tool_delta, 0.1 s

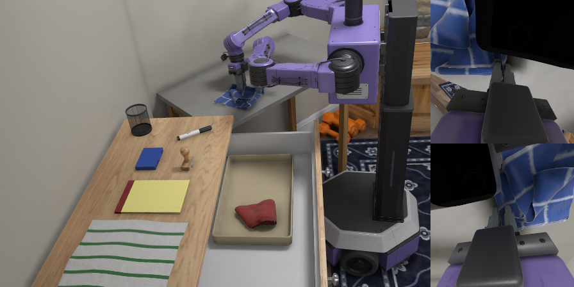R -16 1008 1877, 6 99 -15, -59 -8 -80, 14. L 62 1009 1823, -16 99 1, 59 9 80, 8. Base. Camera 1093, -8 57 82, 99 14 0

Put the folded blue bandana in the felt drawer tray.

R506502484504503501536 L500501500500500500501 B500500500
